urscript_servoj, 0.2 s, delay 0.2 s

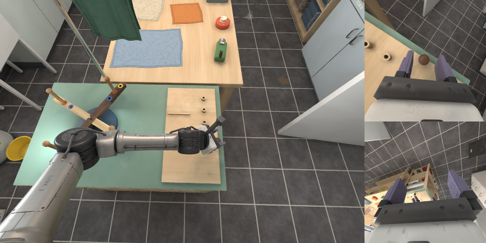R joints 125 24 61 122 -115 -84 129, 38 -607 479, 7 -12 -99, -97 20 -10, 94. L joints 54 16 -92 99 30 -42 -147, 441 -128 87, 32 -66 -68, -90 -43 0, 50. Torso joints 753. Base. Head 2 66. Camera 219 2 739, 41 1 -91, 3 -100 0
servoj([2.1770, 0.4266, 1.0693, 2.1294, -2.0073, -1.4684, 2.2442]) # right
rq_move(0) # right
servoj([0.9450, 0.2755, -1.6071, 1.7331, 0.5269, -0.7302, -2.5629]) # left
rq_move(119) # left
set_torso([0.753])
set_base([0.000, 0.000, 0.0000])
set_head([0.0345, 1.1517])

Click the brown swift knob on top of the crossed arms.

servoj([0.9080, 0.2251, -1.6413, 1.5991, 0.5071, -0.6362, -2.5861]) # left
